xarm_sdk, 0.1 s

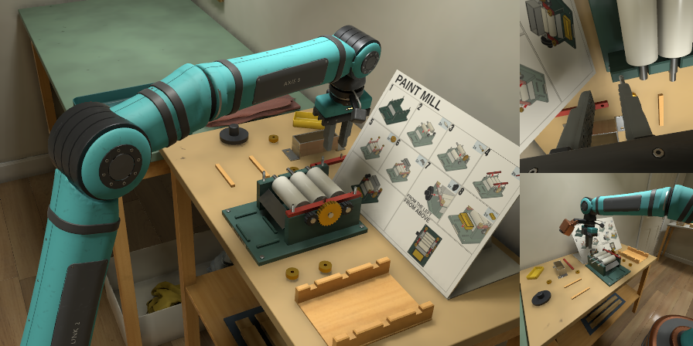R 718 386 144, -4 15 -99, -98 -21 0, 27. Camera 280 -737 844, 20 81 -55, 97 -23 1
arm.set_servo_cartesian([717.8, 385.7, 144.1, 179.7, 9.2, -77.7])
arm.set_gripper_position(207)

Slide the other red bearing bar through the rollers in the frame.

arm.set_servo_cartesian([754.5, 464.8, 137.7, 179.9, -1.0, -77.7])
arm.set_gripper_position(222)
